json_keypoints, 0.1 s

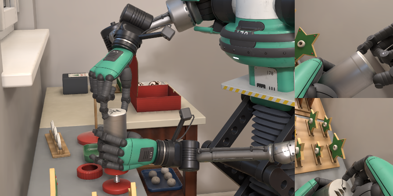R 487 -35 192, 1 0 -100, 93 36 1, 33, tips 15 14 124, 15 81 126, 6 43 74, -10 40 66, -21 39 59. L 513 -70 128, 54 -82 19, -82 -56 -10, 5, tips 22 -26 126, 25 -56 122, 6 -37 103, -10 -35 100, -28 -75 110. Camera 967 813 453, -54 -81 -24, -83 56 -1
{"right": {"points": [485.6, -34.9, 311.8, 462.0, -44.4, 191.6, 511.5, -25.3, 192.1], "thumb": [15.5, 14.1, 124.4], "index": [15.4, 80.8, 125.7], "middle": [6.4, 43.5, 73.7], "ring": [-9.9, 40.1, 65.7], "little": [-21.5, 39.3, 59.2]}, "left": {"points": [448.7, 28.9, 105.0, 502.5, -76.9, 126.3, 523.4, -62.8, 128.8], "thumb": [21.9, -26.2, 125.7], "index": [24.6, -56.1, 121.9], "middle": [5.9, -37.0, 102.9], "ring": [-9.6, -35.2, 100.1], "little": [-27.9, -75.2, 109.6]}}

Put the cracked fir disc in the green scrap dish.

{"right": {"points": [485.1, -34.8, 312.3, 459.5, -45.1, 192.0, 513.5, -24.3, 192.7], "thumb": [14.9, 10.0, 124.2], "index": [15.4, 82.8, 125.7], "middle": [6.4, 44.3, 74.2], "ring": [-9.9, 40.1, 67.0], "little": [-20.5, 39.3, 59.7]}, "left": {"points": [448.5, 29.0, 106.1, 504.6, -75.4, 127.2, 521.1, -64.2, 129.1], "thumb": [21.5, -42.2, 123.0], "index": [22.0, -46.8, 118.6], "middle": [6.9, -31.5, 94.3], "ring": [-8.7, -28.8, 92.0], "little": [-27.8, -75.0, 109.6]}}
